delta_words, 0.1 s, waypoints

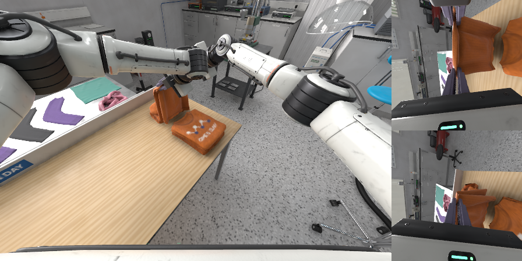R -56 293 618, -62 58 52, 45 81 -37, 7. L -148 294 508, -58 58 58, 52 81 -28, 7. Base. Head 0 49. Camera 547, 0 75 66, 100 0 0

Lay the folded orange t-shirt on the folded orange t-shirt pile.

R right 6 near 4 tipright 1 close 1 L right 5 near 5 tipnear 1 close 2 B500500500 E505499
